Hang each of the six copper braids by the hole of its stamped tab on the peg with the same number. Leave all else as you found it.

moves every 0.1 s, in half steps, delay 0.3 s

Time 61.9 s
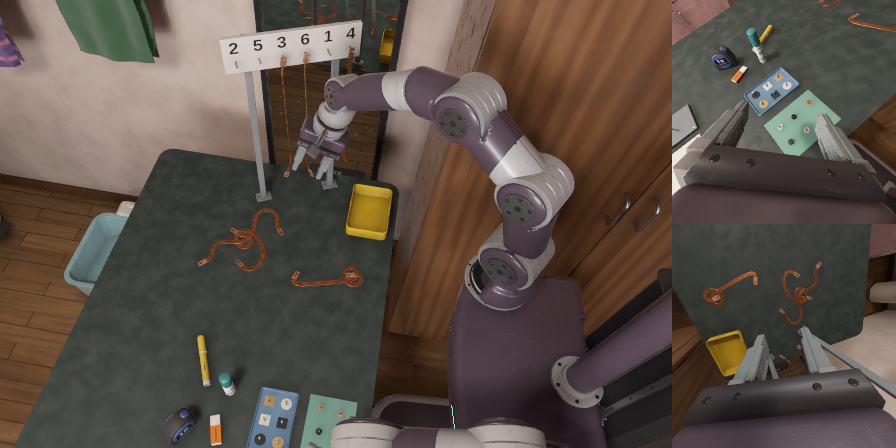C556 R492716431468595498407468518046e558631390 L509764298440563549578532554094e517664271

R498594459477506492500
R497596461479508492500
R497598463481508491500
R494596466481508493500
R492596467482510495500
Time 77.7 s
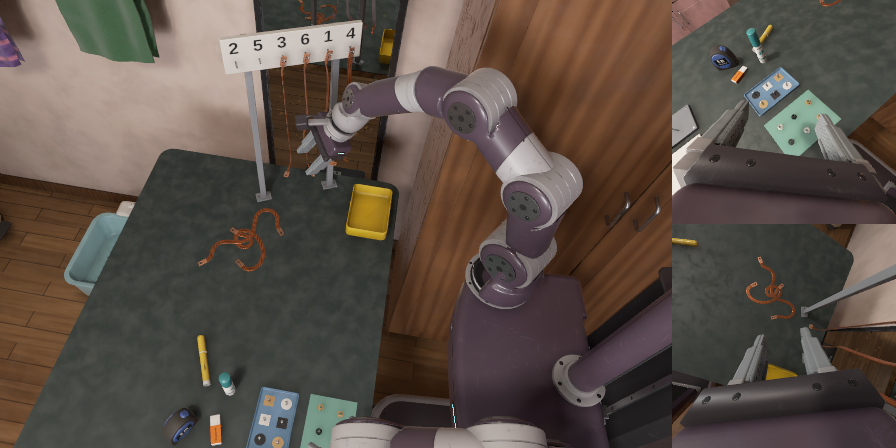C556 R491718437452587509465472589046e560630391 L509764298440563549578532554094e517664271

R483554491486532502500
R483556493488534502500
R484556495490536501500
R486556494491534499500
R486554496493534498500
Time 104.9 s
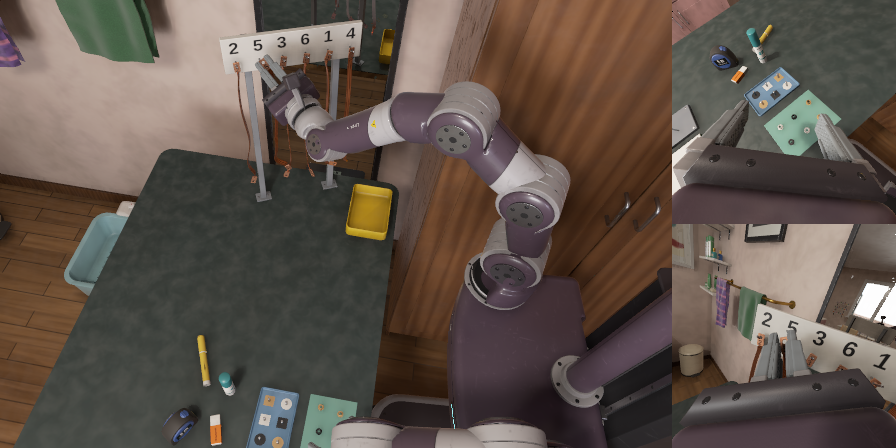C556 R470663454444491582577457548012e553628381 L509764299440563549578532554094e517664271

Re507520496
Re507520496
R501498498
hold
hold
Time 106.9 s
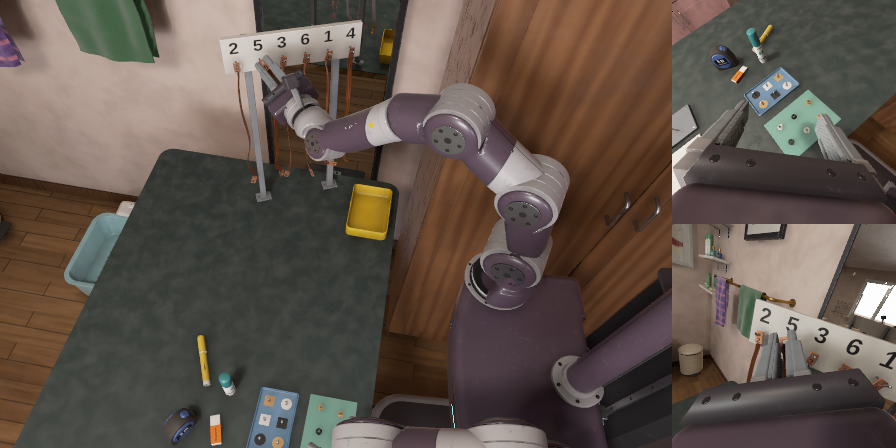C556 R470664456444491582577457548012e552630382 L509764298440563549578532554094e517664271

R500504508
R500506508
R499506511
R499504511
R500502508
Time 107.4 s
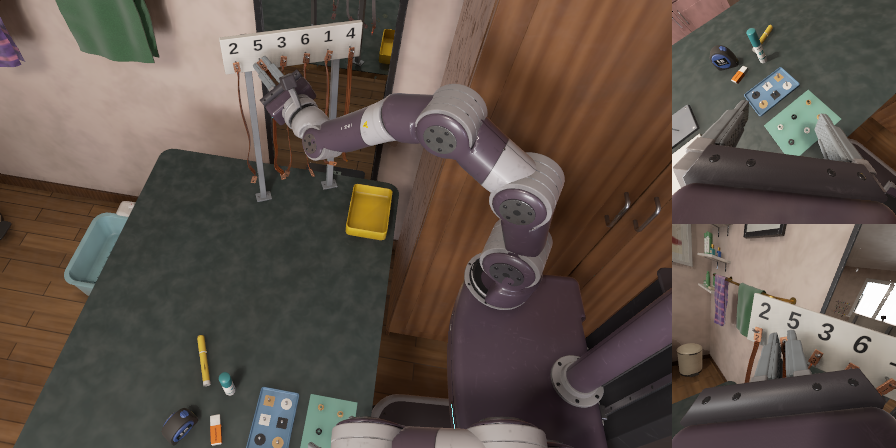C556 R468667459444491582577457548012e550632384 L509764299440563549578532554094e517664271

R500500506
hold
hold
R502500499
hold
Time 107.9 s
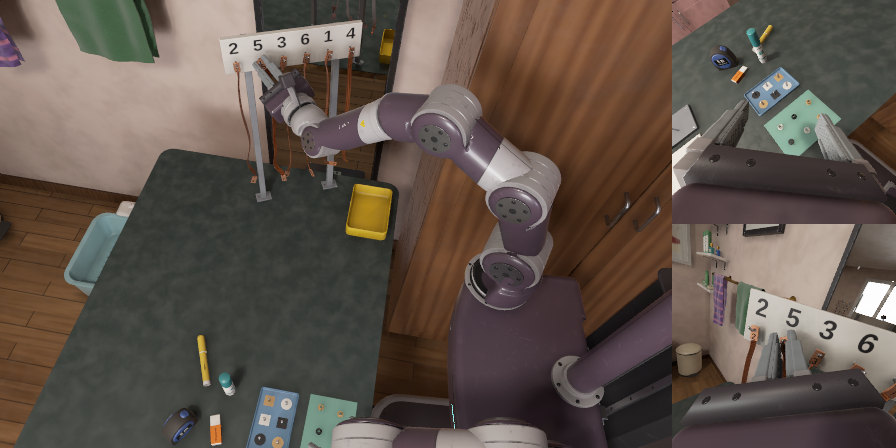C556 R468668462444490582577457548012e549634386 L509764298440563549578532554094e517664271

hold
hold
hold
hold
hold
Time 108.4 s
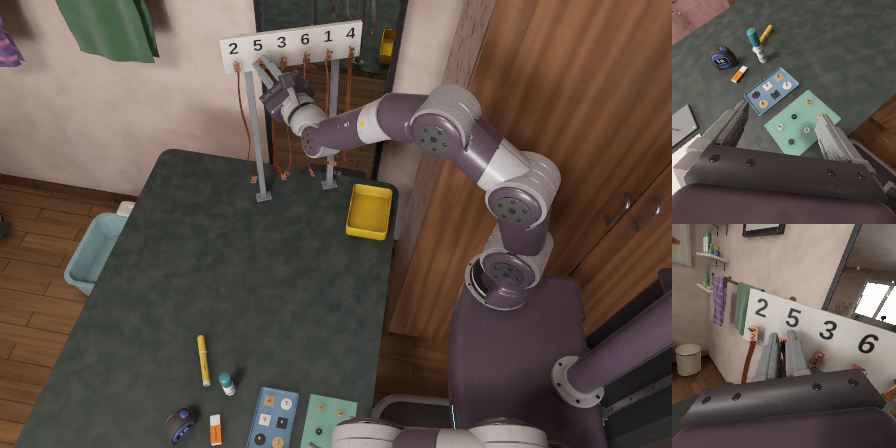C556 R467668462444490582577457548012e548634386 L509764298440563549578532554094e517664271

hold
hold
hold
hold
hold
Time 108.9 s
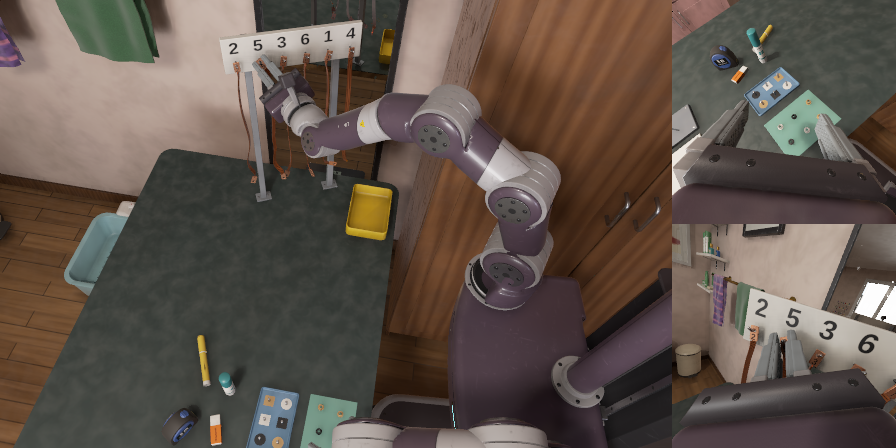C556 R467668462444490582577457548012e548634386 L509764298440563549578532554094e517664271

R502500499500500500514
hold
hold
hold
hold
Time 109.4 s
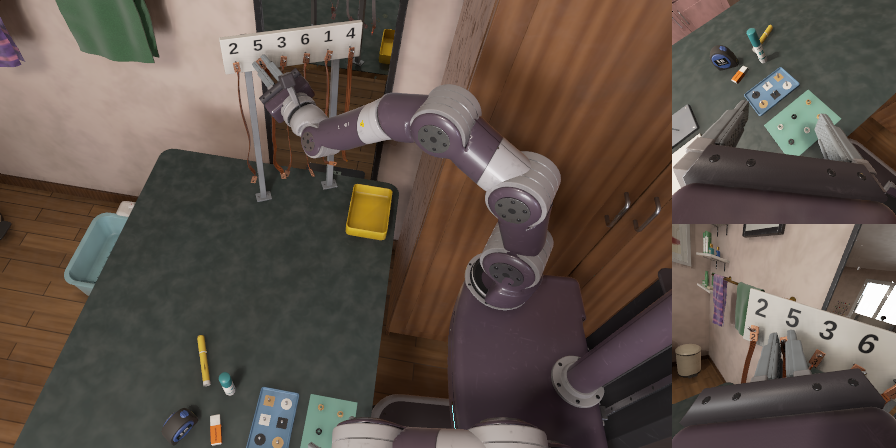C556 R467669462444490582577457547023e548634386 L509764298440563549578532554094e517664271

R504496493
R506494486
R508492472
R513490460
R517488447
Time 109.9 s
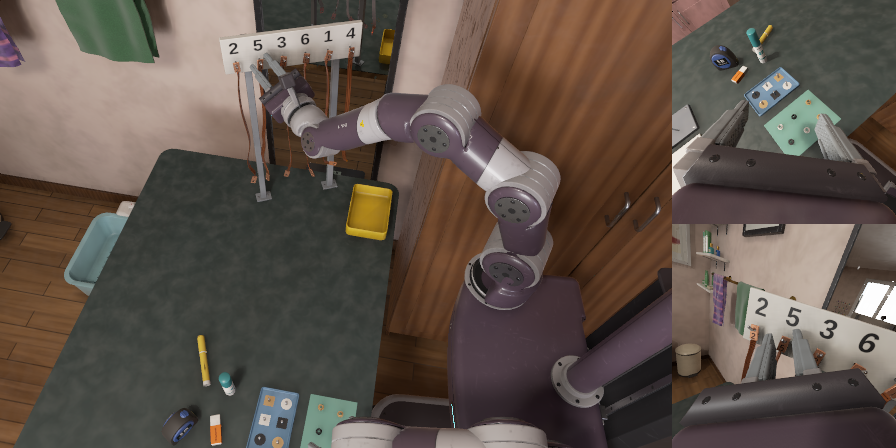C556 R467669462444490582577457548026e549634386 L509764298440563549578532554094e517664271

R518490436500500500534
R520492435
R519494438
R516496449
R512498463
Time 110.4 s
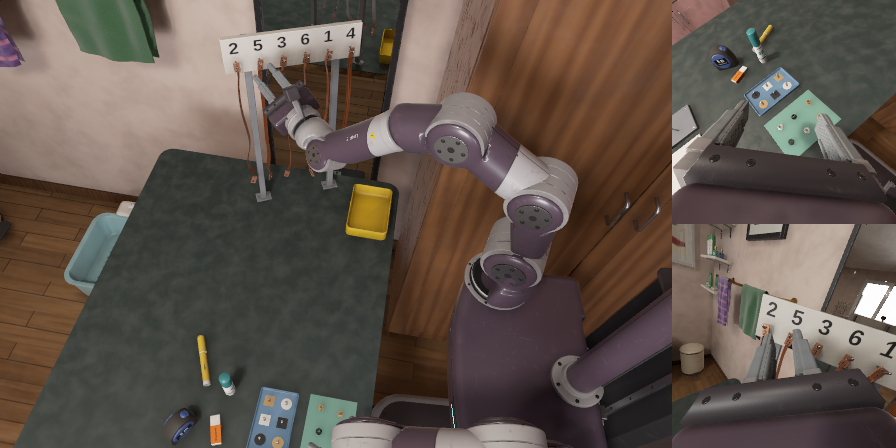C556 R471667450443490582577457548031e554632378 L509764298440563549578532554094e517664271

R506500479
hold
hold
hold
hold
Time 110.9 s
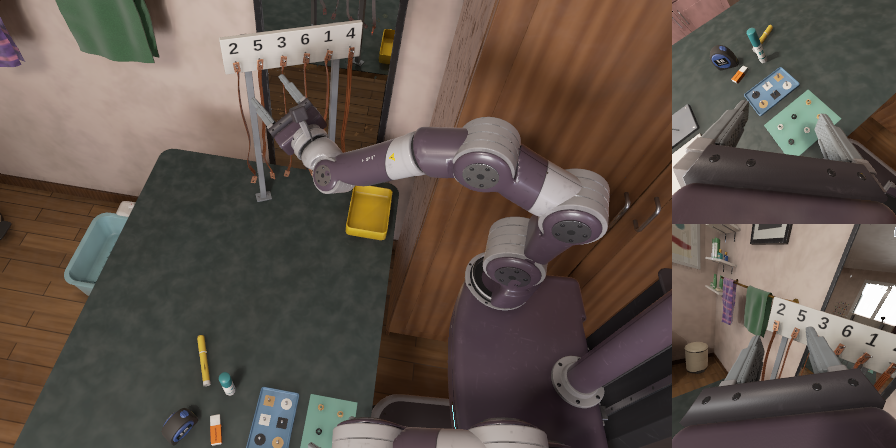C556 R474666438444490582577457548060e562636371 L509764298440563549578532554094e517664271

hold
hold
hold
hold
hold
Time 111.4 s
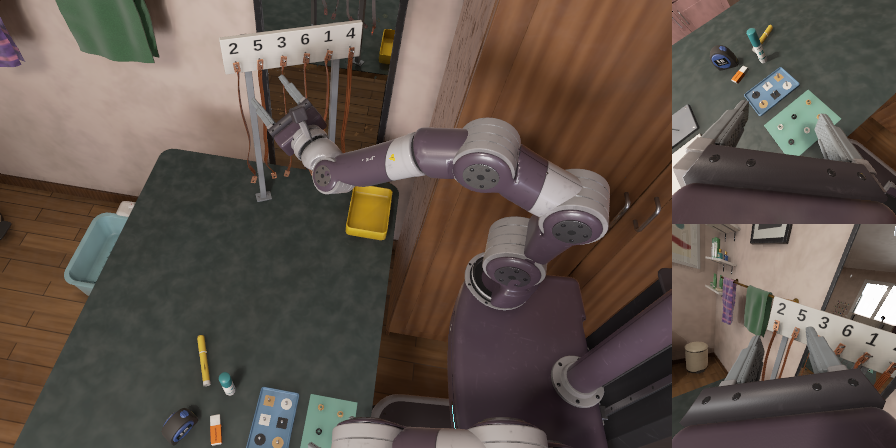C556 R474666438444490582577457548060e562636371 L509764298440563549578532554094e517664271

hold
hold
hold
hold
hold
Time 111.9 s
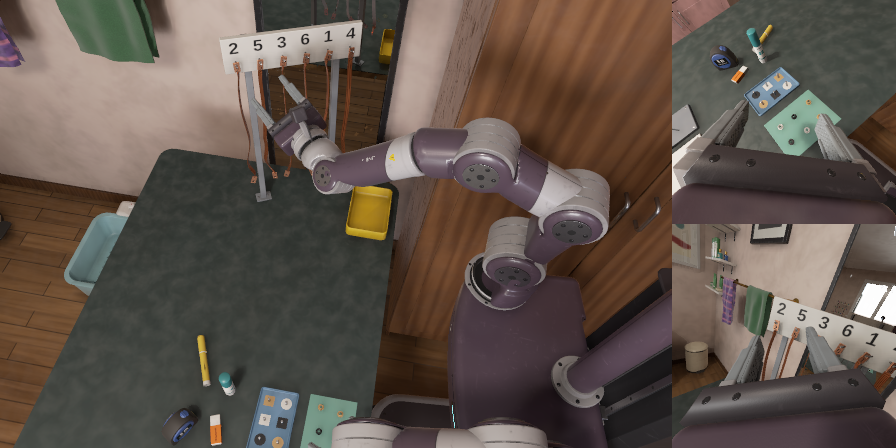C556 R474666438444490582577457548060e562636371 L509764298440563549578532554094e517664271

hold
hold
hold
hold
hold
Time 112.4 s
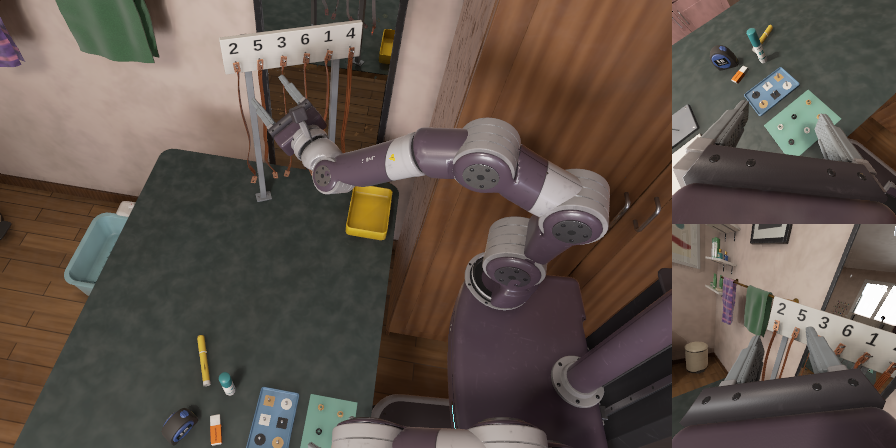C556 R474666438444490582577457548060e562636371 L509764298440563549578532554094e517664271

hold
hold
hold
hold
hold
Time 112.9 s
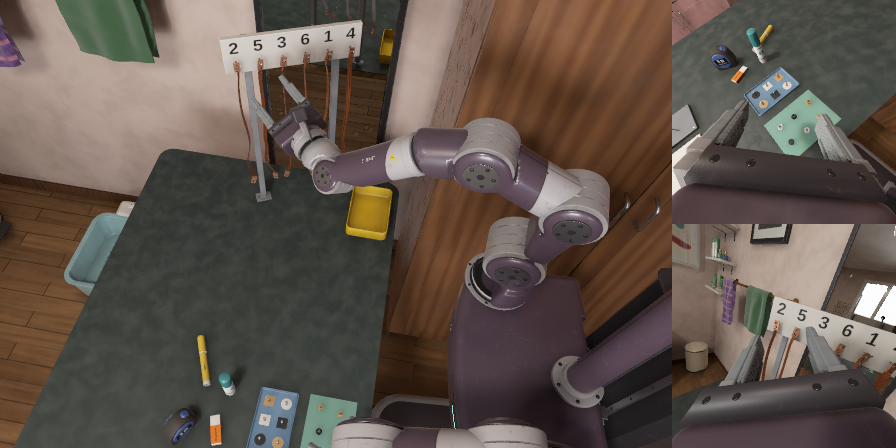C556 R474666438444490582577457548060e562636371 L509764298440563549578532554094e517664271

hold
hold
hold
hold
hold
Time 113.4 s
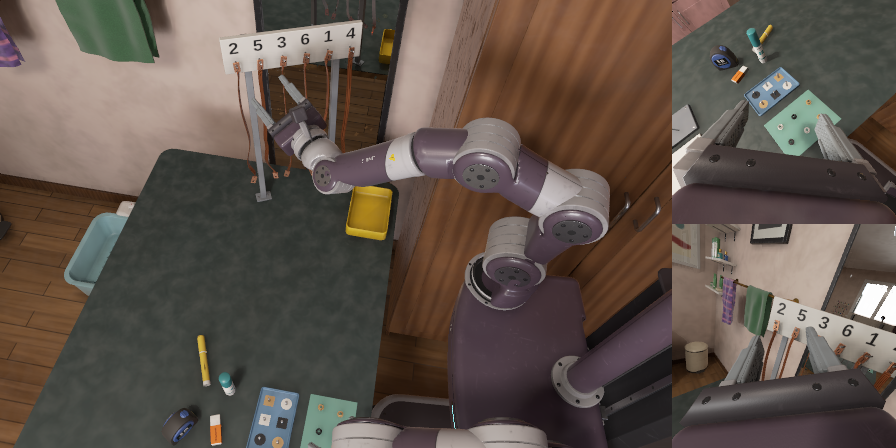C556 R474666438444490582577457548060e562636371 L509764298440563549578532554094e517664271

hold
hold
hold
hold
hold
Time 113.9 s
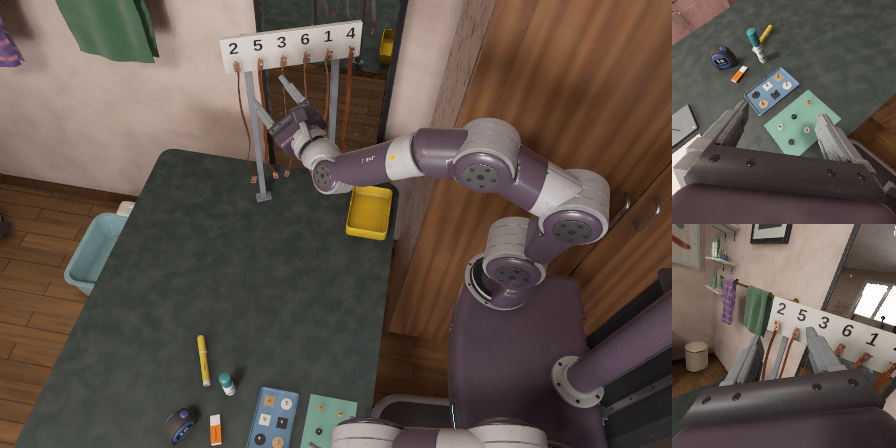C556 R474666438444490582577457548060e562636371 L509764298440563549578532554094e517664271

done
